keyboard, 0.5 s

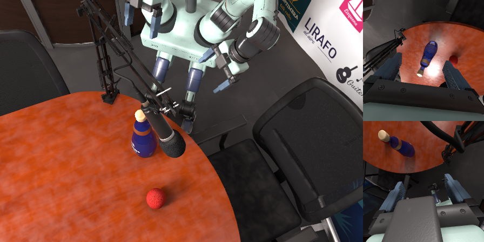R -89 796 722, -14 92 -38, -79 13 60, 94. L 132 825 571, -47 88 4, 45 27 -85, 94. Camera 1211, 4 90 44, 100 -5 0

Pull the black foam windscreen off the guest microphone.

R> d42 r6 s120 k26 e7 j2 L> a6 f44 s89 k21 e13 j25
